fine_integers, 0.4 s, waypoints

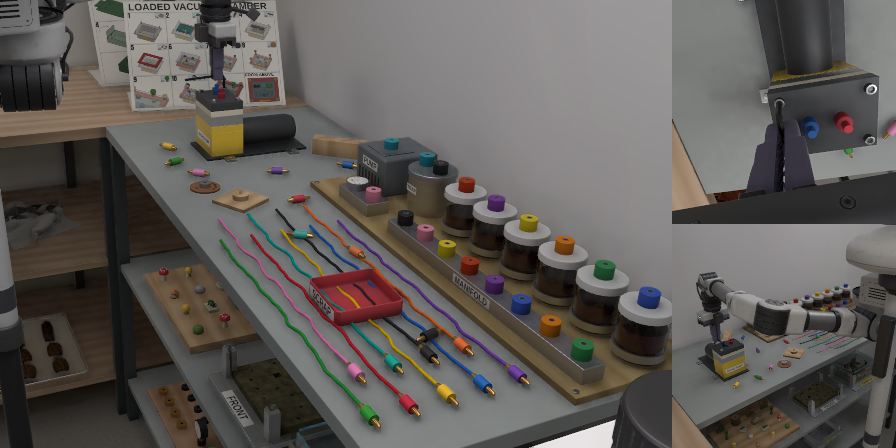R 735 269 166, 0 0 -100, -9 -100 0, 4. Base. Camera -174 -1436 680, 54 73 -41, 82 -58 5
73509,26935,16564,31379,-1363,59,367,0,0,0

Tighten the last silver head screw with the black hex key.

73503,26875,16961,31399,-761,50,19,2,-3,-1
